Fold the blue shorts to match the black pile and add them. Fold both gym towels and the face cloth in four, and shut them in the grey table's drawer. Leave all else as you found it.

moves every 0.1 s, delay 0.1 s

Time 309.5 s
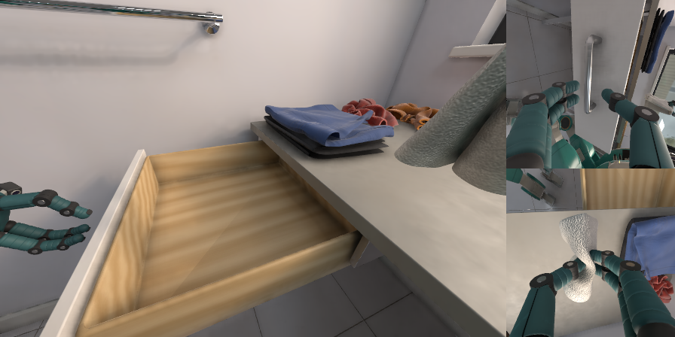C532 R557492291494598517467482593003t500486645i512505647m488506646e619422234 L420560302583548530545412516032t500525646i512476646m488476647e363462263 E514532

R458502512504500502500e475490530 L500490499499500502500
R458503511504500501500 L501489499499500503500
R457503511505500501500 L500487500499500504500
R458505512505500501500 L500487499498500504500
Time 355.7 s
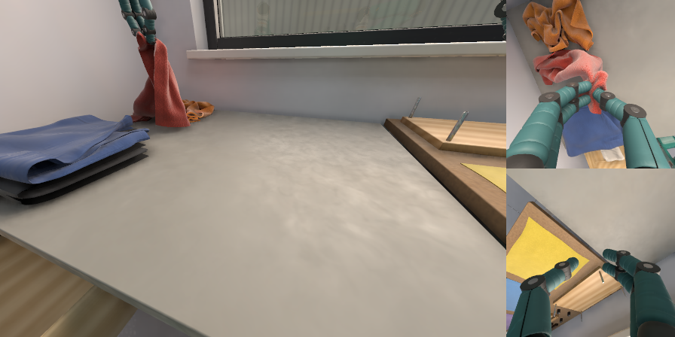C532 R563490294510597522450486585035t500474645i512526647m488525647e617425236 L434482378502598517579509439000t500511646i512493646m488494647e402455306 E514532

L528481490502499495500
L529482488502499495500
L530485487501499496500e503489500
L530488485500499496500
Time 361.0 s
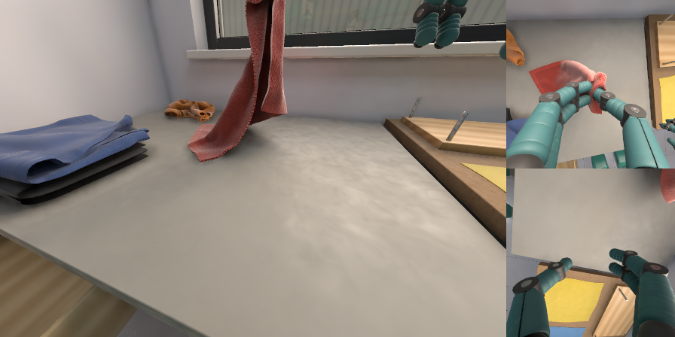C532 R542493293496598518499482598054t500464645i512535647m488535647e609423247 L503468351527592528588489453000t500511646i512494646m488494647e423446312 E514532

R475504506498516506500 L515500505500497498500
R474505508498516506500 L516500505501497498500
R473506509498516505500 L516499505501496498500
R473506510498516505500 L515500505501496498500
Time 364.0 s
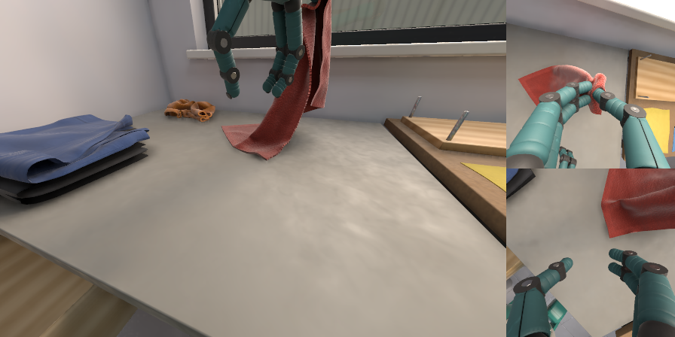C532 R497505314487598514580502560049t500467646i512533647m488532647e571428276 L528468360530588536594480472000t500511646i512494646m488494647e446445312 E514532

R501506513502495493500t500505500i500495500m500495500e484501504
R502510516502493491500t500504500i500495500
R503512519503492489500t500505500i500496500m500496500
R503516520503492488500t500518494i500486496m500487496
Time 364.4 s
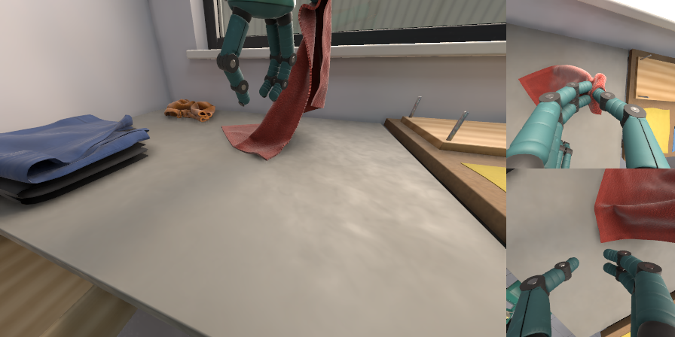C532 R498509320498599516574491567035t500474645i512526646m488526646e564429278 L528468360530588536594480472000t500511646i512494646m488494647e446445312 E514532

R502519520503492489500t500504499i500497499m500497499
R502523519503492490500t500495502i500502501m500502501
R503528517502492490500
R502531513502494493500
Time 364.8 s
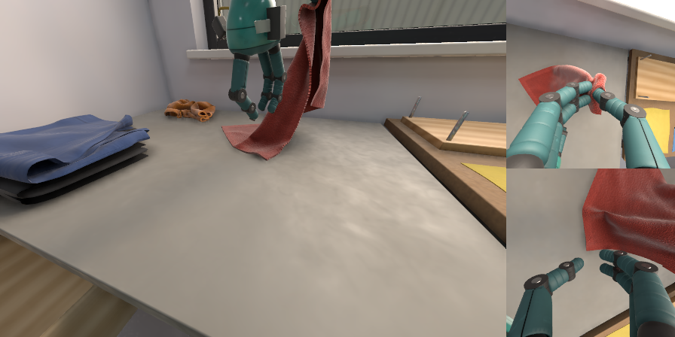C531 R504518331511597520563477574026t500479644i512522646m488522646e560435283 L534468362530588536594480471000t500511646i512494646m488494647e451445315 E514532

R501532508502497496500e485517505
R500529504501499498500
R500525501
R500520500
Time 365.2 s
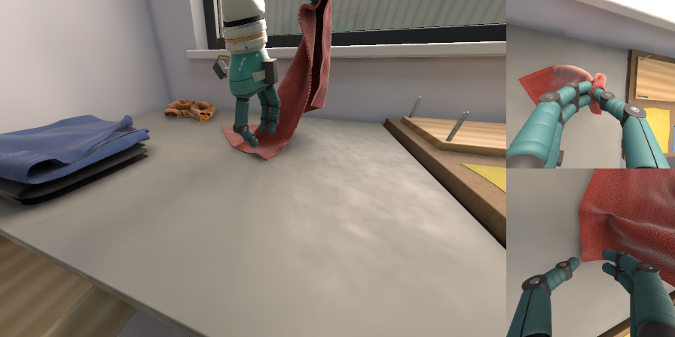C532 R500531332516596522558473577033t500475646i512524647m488525647e549442283 L528468360530588536594480472000t500511646i512494646m488494647e446445312 E514532

R500513500
R500507500
hold
hold
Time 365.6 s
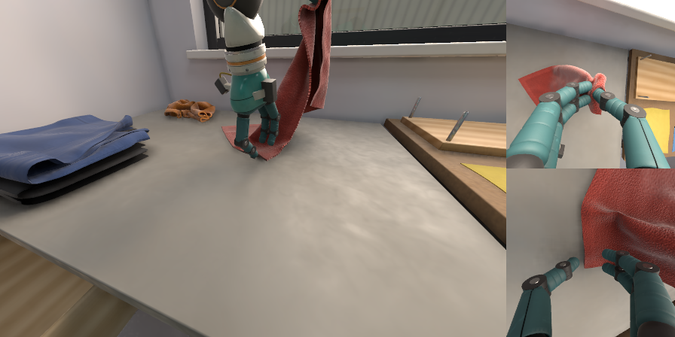C532 R500536332516596522558473577033t500475646i512524647m488525647e548446284 L528468360530588536594480472000t500511646i512494646m488494647e446445312 E514532

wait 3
R500501500
R500502500
R500503500
R500504500
R500505500
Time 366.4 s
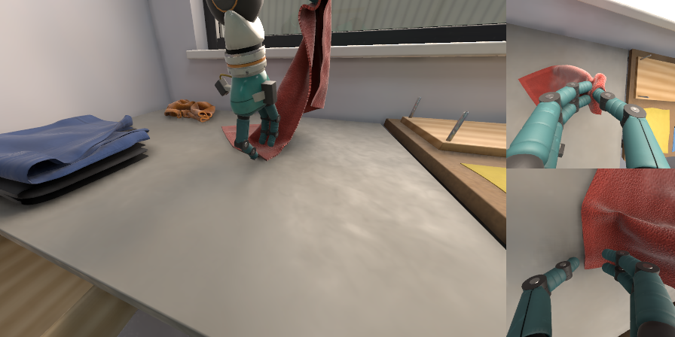C532 R500537332516596522558473577033t500475646i512524647m488525647e548447284 L528468360530588536594480472000t500511646i512494646m488494647e446445312 E514532

R500505499
R500505499
R500500500t500499500
Rt500498500
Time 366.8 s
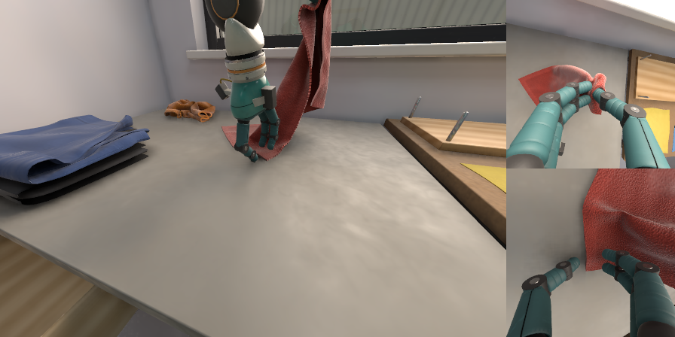C532 R500538332516596522558473577032t500476645i512524647m488525647e548448284 L528468360530588536594480472000t500511646i512494646m488494647e446445312 E514532

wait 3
Rt500499500
hold
R501500501500500499500
R503500504
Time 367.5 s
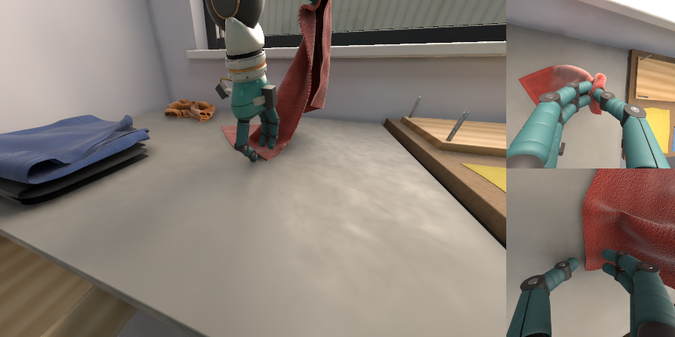C532 R500538332516596522558473577034t500474645i512524647m488525647e548448284 L528468360530588536594480472000t500511646i512494646m488494647e446445312 E514532

R505500506499500500500
R506500507498500502500
R505500506497500503500
R503500504495500504500
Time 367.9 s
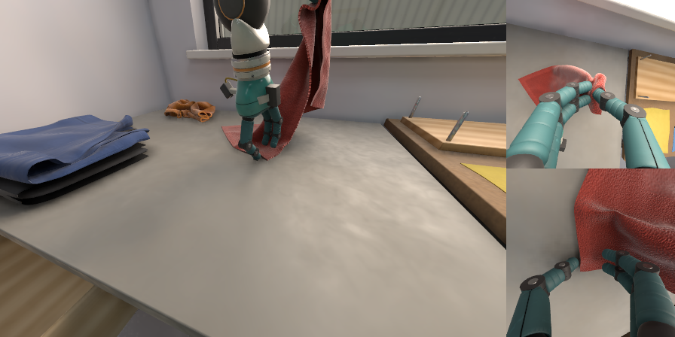C532 R502538334515597520558475577034t500473645i512525647m488525647e549449284 L528468360530588536594480472000t500511646i512494646m488494647e446445312 E514532

R501501502494500504500
R501502502494500504500
R500502501494499505500
R501502500494500504500t500501500
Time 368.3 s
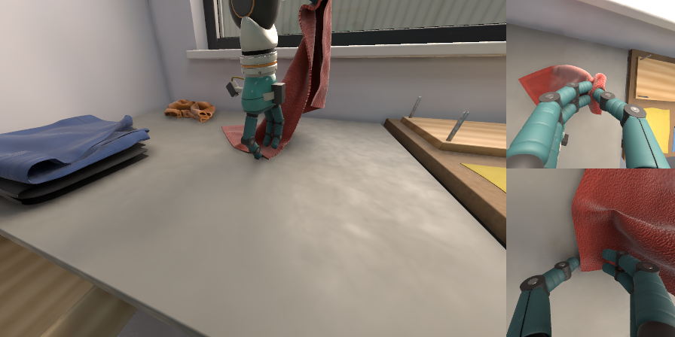C532 R502539335509599512559485579034t500473645i512525647m488525647e551452285 L528468360530588536594480472000t500511646i512494646m488494647e446445312 E514532

R501501500496500503500
R500501500497500502500
hold
hold
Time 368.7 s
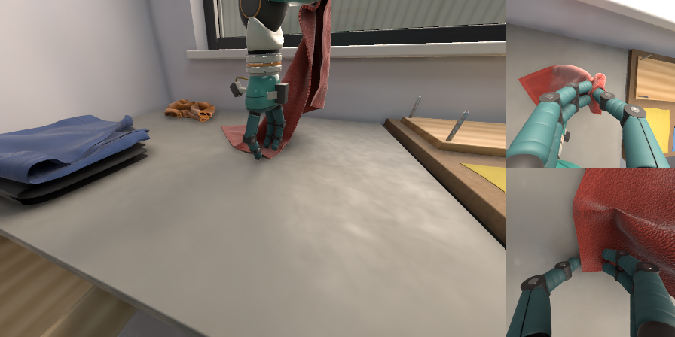C532 R502539335505600506560492580033t500474645i512525647m488525647e552455285 L528468360530588536594480472000t500511646i512494646m488494647e446445312 E514532

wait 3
Rt500501500i500499500m500499500
R500501501t500505500i500495500m500495500
R501502502
R502502502t500505500i500495500m500495500
R502502501t500505500i500495500m500495500
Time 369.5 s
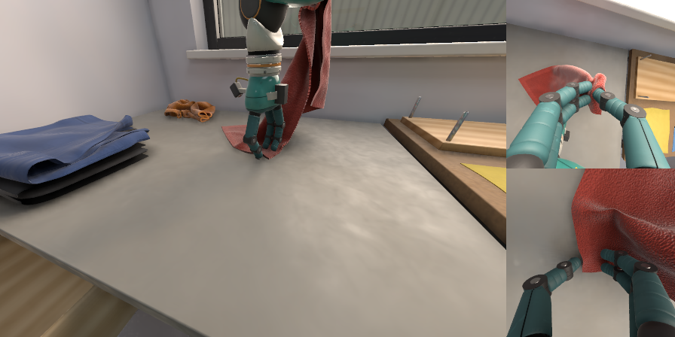C532 R502539335505600506560492580027t500478645i512522647m488522647e552456285 L528468360530588536594480472000t500511646i512494646m488494647e446445312 E514532

R501502501t500505500i500495500m500495500
R501502502t500505500i500495500m500495500
R501502502t500505500i500495500m500495500
R502502502t500505500i500495500m500495500
